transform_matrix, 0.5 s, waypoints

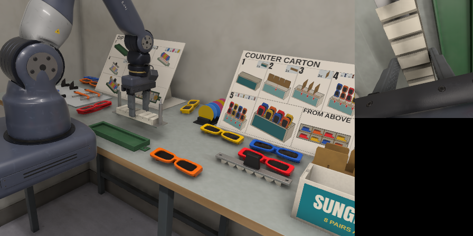R 371 -36 872, 1 0 -100, -100 -3 0, 53. Base. Camera -250 -661 1180, 75 56 -35, 62 -79 5
matrix: 0.028 -1.000 0.005 0.371 -1.000 -0.028 -0.004 -0.036 0.005 -0.005 -1.000 0.872; gripper: 0.053
base: 0.000 0.000 0.000

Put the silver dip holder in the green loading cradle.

matrix: 0.018 -1.000 0.008 0.285 -1.000 -0.018 0.000 -0.027 0.000 -0.008 -1.000 0.859; gripper: 0.043
